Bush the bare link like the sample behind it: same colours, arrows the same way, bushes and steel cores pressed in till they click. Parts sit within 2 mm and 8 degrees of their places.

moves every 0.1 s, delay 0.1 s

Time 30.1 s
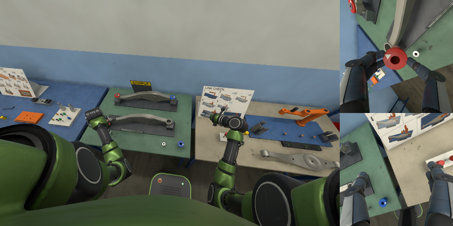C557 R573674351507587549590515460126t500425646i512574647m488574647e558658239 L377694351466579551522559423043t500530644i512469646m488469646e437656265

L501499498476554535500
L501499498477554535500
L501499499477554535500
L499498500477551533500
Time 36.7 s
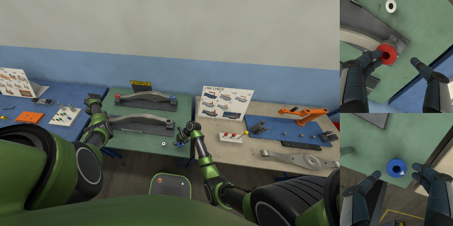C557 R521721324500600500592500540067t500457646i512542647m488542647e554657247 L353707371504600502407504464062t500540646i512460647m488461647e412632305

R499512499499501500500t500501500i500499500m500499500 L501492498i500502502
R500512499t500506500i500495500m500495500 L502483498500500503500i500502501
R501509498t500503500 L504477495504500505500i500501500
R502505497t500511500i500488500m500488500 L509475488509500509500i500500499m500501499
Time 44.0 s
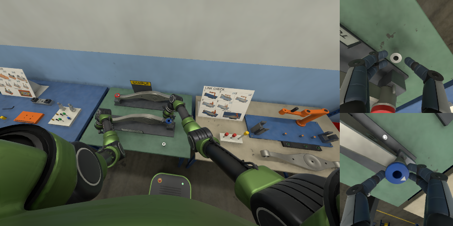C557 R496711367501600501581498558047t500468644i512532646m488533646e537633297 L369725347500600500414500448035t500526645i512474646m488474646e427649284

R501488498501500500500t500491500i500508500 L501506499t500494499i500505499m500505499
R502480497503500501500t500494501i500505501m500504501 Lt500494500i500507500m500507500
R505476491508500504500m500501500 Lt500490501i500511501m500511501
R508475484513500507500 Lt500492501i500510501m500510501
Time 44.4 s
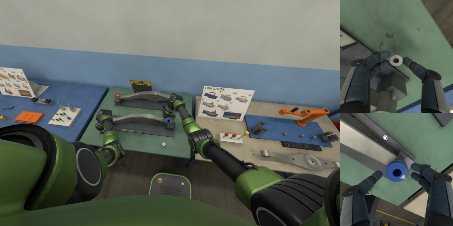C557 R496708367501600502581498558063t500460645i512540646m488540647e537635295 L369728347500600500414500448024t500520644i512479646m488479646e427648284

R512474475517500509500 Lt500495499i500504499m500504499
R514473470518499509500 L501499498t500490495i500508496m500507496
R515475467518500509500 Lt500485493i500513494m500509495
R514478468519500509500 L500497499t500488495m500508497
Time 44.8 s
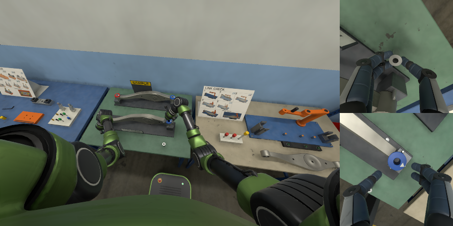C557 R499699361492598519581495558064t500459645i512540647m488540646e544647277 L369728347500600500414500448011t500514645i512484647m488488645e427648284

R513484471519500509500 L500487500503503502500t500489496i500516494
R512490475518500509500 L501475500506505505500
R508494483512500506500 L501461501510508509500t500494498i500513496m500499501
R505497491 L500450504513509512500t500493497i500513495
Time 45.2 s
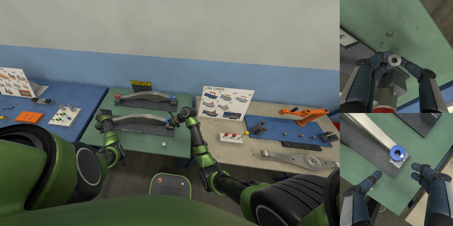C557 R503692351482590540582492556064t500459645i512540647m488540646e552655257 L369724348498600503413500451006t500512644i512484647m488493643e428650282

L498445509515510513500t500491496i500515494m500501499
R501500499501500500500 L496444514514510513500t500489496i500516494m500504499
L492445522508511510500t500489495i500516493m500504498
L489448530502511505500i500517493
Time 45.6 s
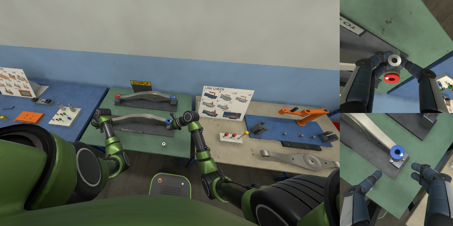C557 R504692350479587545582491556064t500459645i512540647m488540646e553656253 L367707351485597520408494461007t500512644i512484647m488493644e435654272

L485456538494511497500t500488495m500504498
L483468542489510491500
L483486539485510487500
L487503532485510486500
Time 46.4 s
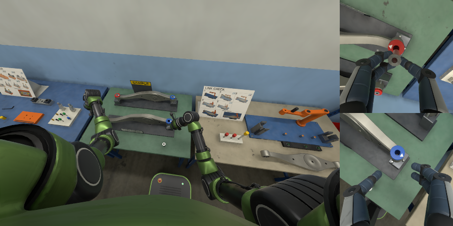C557 R504692349479587545582490556064t500459645i512540647m488540646e553656251 L359695371504600503401504484006t500512644i512484647m488494643e419639298

hold
hold
hold
hold
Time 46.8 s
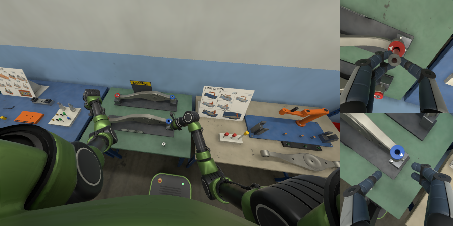C557 R504692350479587545582490556064t500459645i512540647m488540646e553656252 L359696372507600501401507485006t500512644i512484647m488494643e417637300

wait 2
Lt500489496i500518493m500503499
hold
L501498498
L501498497
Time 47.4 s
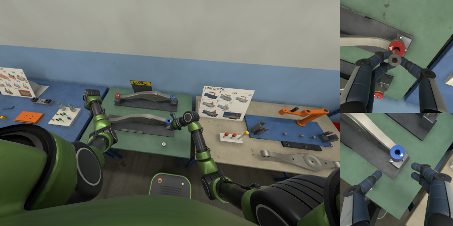C557 R504692350479587545582490556064t500459645i512540647m488540646e553656252 L359696372506600501401507485006t500512644i512484647m488494643e417637300

hold
hold
hold
L501500501496500500500
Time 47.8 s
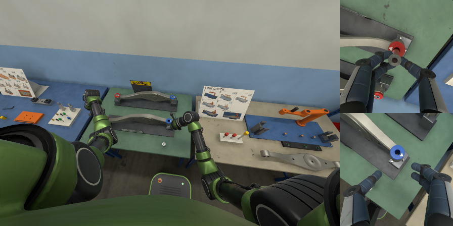C557 R504692350479587545582490556064t500459645i512540647m488540646e553656252 L359696371506600501401507485006t500512644i512484647m488494643e418638299

L501503502493500500500
L501506502493500500500
L501508500
L501508499
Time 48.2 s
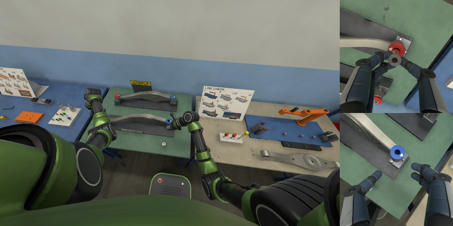C557 R504692350479587545582490556064t500459645i512540647m488540646e553656252 L359698372507600494401506485006t500512644i512484647m488494643e416635303

L501506499
L501505499
L501504499
hold
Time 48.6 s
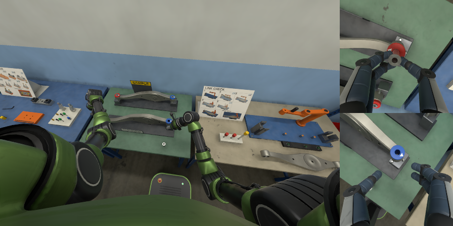C557 R504692350479587545582490556064t500459645i512540647m488540646e553656252 L359701372507600493401506485006t500512644i512484647m488494643e416634304

hold
hold
hold
R497501493496506503500t500504500i500496500m500496500 L501505498
R493503486492512506500t500511500i500489500m500489500 L501510498
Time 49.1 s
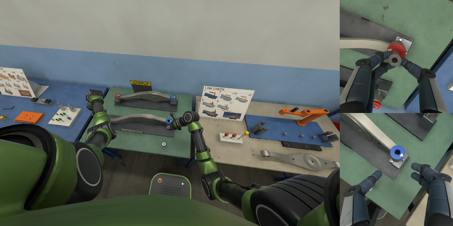C557 R504692350479587545582490556064t500459645i512540647m488540646e553656252 L359701372507600493401506485006t500512644i512484647m488494643e416633304

R488507478491517509500t500505500i500497500m500496500 L501513498
R485512473493518511500t500502500i500498500m500498500 L501511498t500492497i500514494m500502499
R483518468495518514500t500502500i500498500m500499500 L501507498t500497499i500505499m500501500
R482523467497517515500t500509498i500492498m500493499 Lt500501500i500499500m500499500
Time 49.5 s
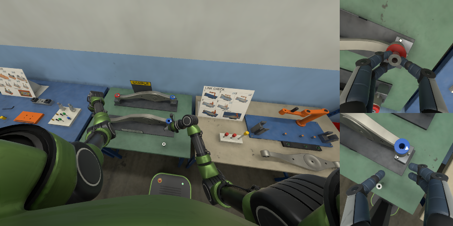C557 R501693345479589541590501544050t500466646i512534647m488534647e554657246 L359705372507600493401506485006t500512644i512484647m488494643e415633304

R482527466495517514500t500503500i500496500m500497500 Lt500502500i500498500m500498500
R482530468492517511500t500504500i500497500m500497500 L501499499t500503500i500497500m500496500
R483529472488517506500t500509498i500493499m500493499 Lt500504500i500496500m500495500
R485527477485515500500t500499500i500499500m500499500 Lt500512501i500492500m500485502
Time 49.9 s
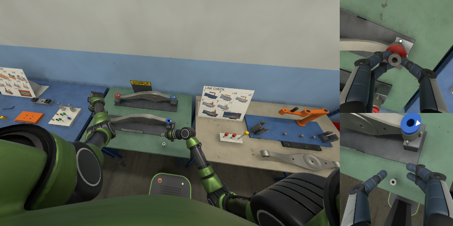C557 R494703333474588540596520521042t500471645i512529646m488530646e558658234 L359707372507600494401506485010t500514644i512481647m488492643e415632305

R488523481483514496500 Lt500514501i500495500m500484503
R490520485482513494500i500503501 Lt500514501i500497499m500486502
R492516489482513493500 L501497499m500494501
R494514491482512491500 L502494499t500500501m500499500
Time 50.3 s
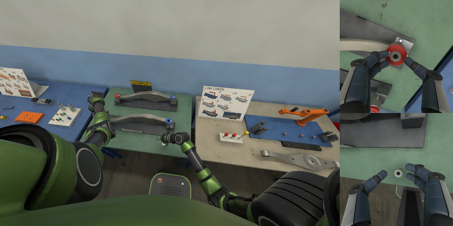C557 R489712325482595526598519499040t500471645i512528646m488528646e558658235 L359707372507600493401506485034t500527645i512475647m488476646e415632305

R495511494482511490500 L511494498t500497500
R497510496483511490500 L520496497t500496500
R499511498488509493500 L519500497
R500512498493507496500 L511503498
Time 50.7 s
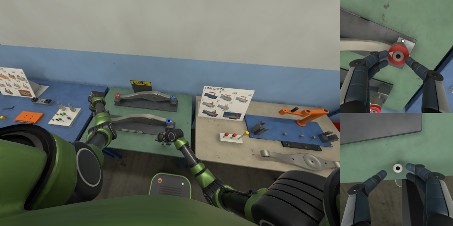C557 R488717323496600506598505482041t500470645i512528647m488529646e554657243 L362705372507600494401506485035t500527646i512475646m488475646e417634304

R500509498 L504505498
L502506498
R501501499 L502506498
Lt500498500
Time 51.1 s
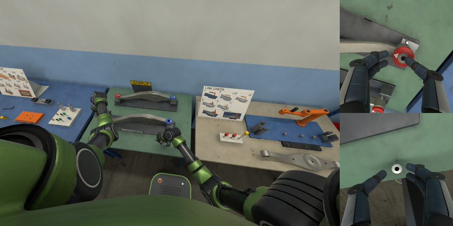C557 R487721322499600500597501476041t500470645i512528647m488529646e552657246 L364706372506600494401505485035t500527646i512475646m488475646e418635303

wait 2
Lt500498500
hold
R500500500
R500500501
Lt500498501
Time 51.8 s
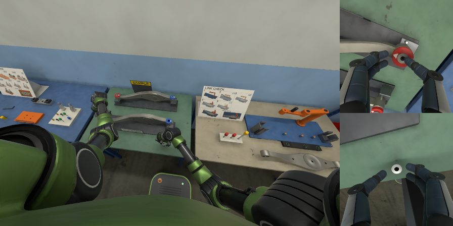C557 R487721323499600500597501476041t500470645i512528647m488529646e551657246 L363706373505600494401504485034t500526645i512475646m488475646e418635304

hold
hold
hold
R500508499500501499500t500503501i500497500m500497501 L504501498
R500516498t500503500i500497499m500498500 L504495498
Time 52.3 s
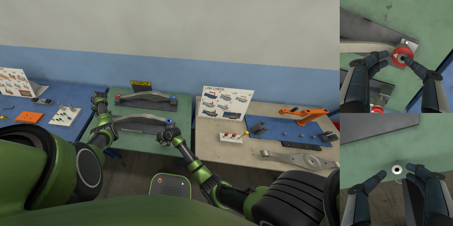C557 R487721323499600500597501476041t500470645i512528647m488529646e551657247 L363706373505600494401504485034t500526646i512475646m488475646e418635304

R500518498i500497500m500498500 L504486498502500499500
R501514498t500502500i500498500m500498500 L504476497504500501500
R502508498t500507498i500495499m500495499 L505466492510500506500t500497499
Rt500507500i500493500m500493500 L508461487515500510500t500504499i500496500m500497500
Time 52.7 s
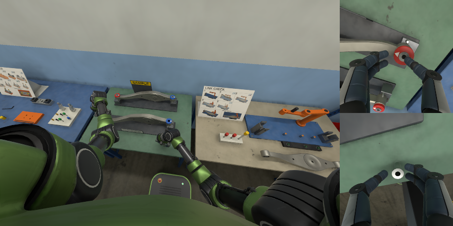C557 R487726322501600500597499475036t500473645i512525647m488526647e552657246 L365703372505600495401505485033t500525646i512475646m488475646e420637300

R501501498t500511500i500489500m500488500 L511458483518500513500t500513499i500488500m500488500
Rt500509501i500489500m500489500 L512455482519500514500t500521500i500480500m500480500
Rt500502499i500498499m500498499 L513455481519500514500t500524500i500476500m500476500
Rt500508497i500493498m500493498 L513458480520500514500
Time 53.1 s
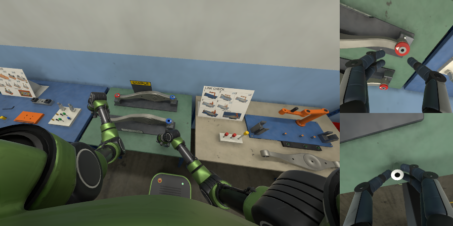C557 R487727322500600500597500475014t500484645i512515647m488516647e551657247 L367689368491599515401494485055t500537645i512465647m488465646e428648287

Rt500514494i500489496m500490496 L513466480520500514500
R501498499t500514494m500489496 L513474481519500513500
R502489500502502502500i500489496m500490496 L509483486513500509500
R503478504504505504500t500512495 L505491492t500501500
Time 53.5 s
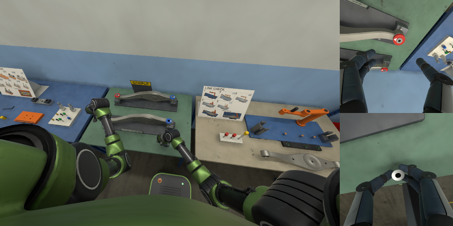C557 R487727322500600500597500475009t500487644i512513646m488513646e551657247 L371676362476590537403481482088t500553645i512448647m488448646e437655270

R505467513508507506500
R506460522511508509500m500490496
R508457531514509510500
R510457536515509511500
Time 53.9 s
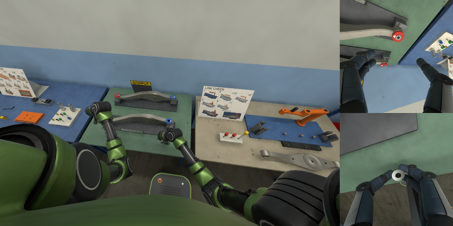C557 R488718327494599508595508469009t500487644i512513646m488513645e553657243 L372674361472587542404478481089t500554645i512447647m488448646e439656267

R511459539513510509500
R511460542509510506500
R511463545502509501500
R510466547495509497500
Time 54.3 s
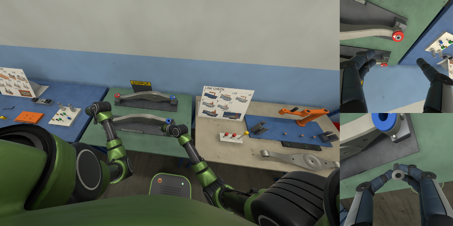C557 R490705339485596523590523462008t500487644i512513646m488513645e554657243 L372674361472587542404478481089t500554645i512447647m488448646e439656267

R510471549489509493500
R510476549485509491500
R509487543484509490500
R507497535484508490500
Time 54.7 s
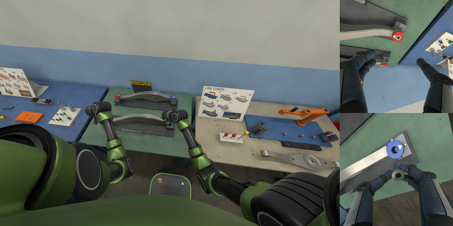C557 R494693358493599515585514450008t500487644i512513646m488513645e547654261 L372674361472587542404478481089t500554645i512447647m488448646e439656267

R505507522486507491500 L501499498501500500500
R503511512490506493500
R502509503494504496500
hold
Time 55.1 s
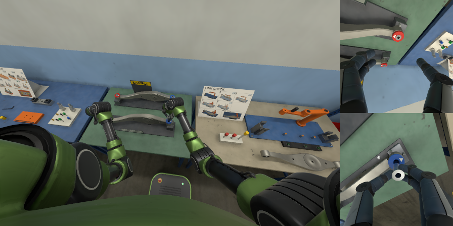C557 R496695367504600498581495441008t500487644i512513646m488513645e541647277 L372674361472586542404479481089t500554645i512447647m488448646e440656266

R501500499
Rt500511496m500489496
hold
hold
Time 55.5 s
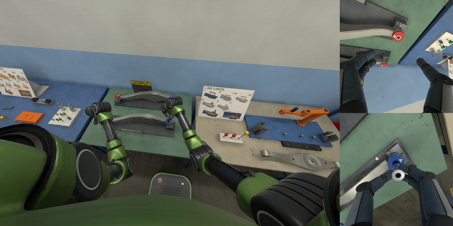C557 R496696367506600496580493440008t500487644i512513646m488513645e540646279 L372674361472586542404479481089t500554645i512447647m488448646e440656266

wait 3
R501499498
hold
hold
R501501498
R501504499
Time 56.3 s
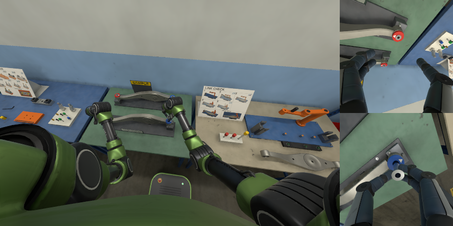C557 R496696367506600496580493440008t500487644i512513646m488513645e540646279 L372674361472586542404479481089t500554645i512447647m488448646e440656266

R501506499
R501507499
R501507499
R501507498
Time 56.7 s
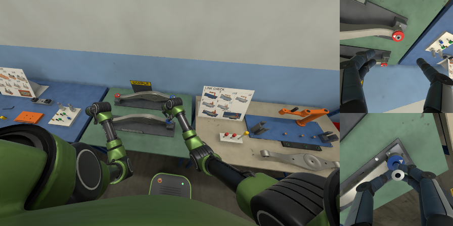C557 R496698367506600496580493440008t500487644i512513646m488513645e540646279 L372674361472586542404479481089t500554645i512447647m488448646e440656266

R501506499
R501505499
hold
hold
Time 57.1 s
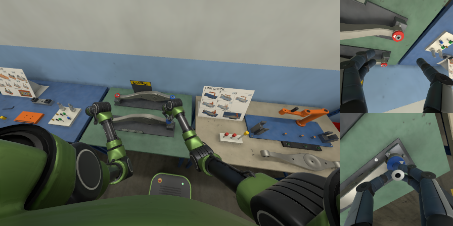C557 R496701367506600496580493440008t500487644i512513646m488513645e540646279 L372674361472586542404479481089t500554645i512447647m488448646e440656266

R501500498
hold
hold
R501505499
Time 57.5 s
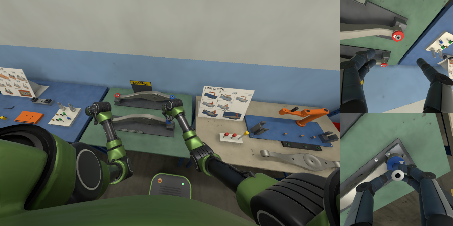C557 R496701367506600496580493440008t500487644i512513646m488513645e540646279 L372674361472586542404479481089t500554645i512447647m488448646e440656266

R501511499
R501514499
R501512499t500508497i500492497m500492497
R501508498t500503499i500497499m500497499
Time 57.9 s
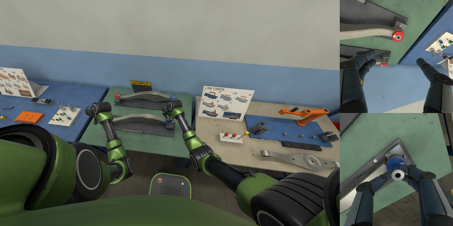C557 R496704367506600496580493440008t500487644i512513646m488513645e540646279 L372674361472586542404479481089t500554645i512447647m488448646e440656266

R501504498t500499500i500501500m500501500
Rt500498500i500502500m500502500
Rt500497500i500503500m500503500
R501499499t500496500i500504500m500504500
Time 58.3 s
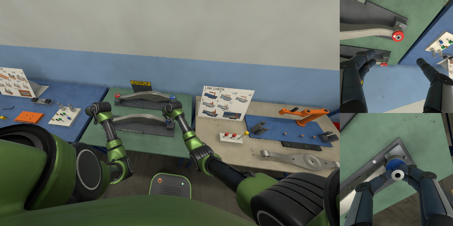C557 R496707367506600496580493440012t500485644i512514646m488514646e540646279 L372674361472586542404479481089t500554645i512447647m488448646e440656266

Rt500490500i500510500m500509500
Rt500489501m500508501
Rt500489501
R501497499t500494501i500503501
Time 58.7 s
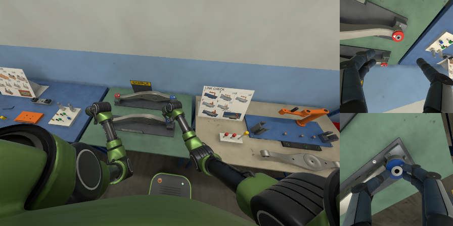C557 R496707367506600496580493440025t500478644i512521646m488520646e540646279 L372674361472586542404479481089t500554645i512447647m488448646e440656266

R502494498t500500501
R508494492t500503500m500501500
R515497487
R514501488
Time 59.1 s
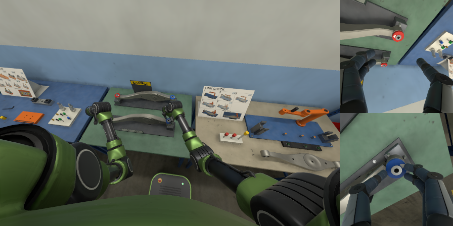C557 R497705367506600496580493440035t500472646i512525647m488524647e541646278 L372674361472586542404479481089t500554645i512447647m488448646e440656266

R508504493
R503505497
R502507498
Rt500503500
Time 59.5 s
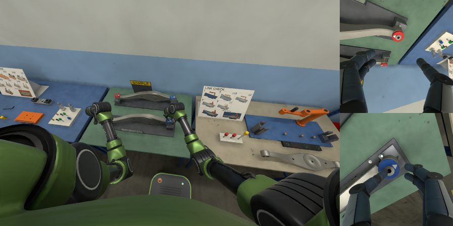C557 R500706364505600496580493440036t500472646i512525647m488525647e542648275 L372674361472586542404479481089t500554645i512447647m488448646e440656266

hold
hold
R503501497
R503496497
R503487497501501500500t500503500
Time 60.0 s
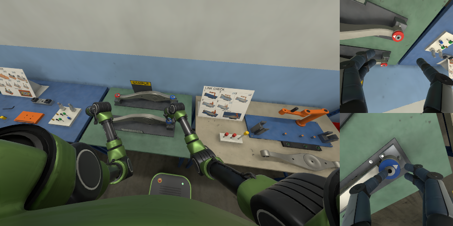C557 R500706365505600497580494440035t500473645i512525647m488525647e543648275 L372674361472586542404479481089t500554645i512447647m488448646e440656266

R504478497504502501500
R512472495510503503500
R523472492515503505500t500496500i500503500m500504500
R535476489519503506500t500487500i500512500m500512500
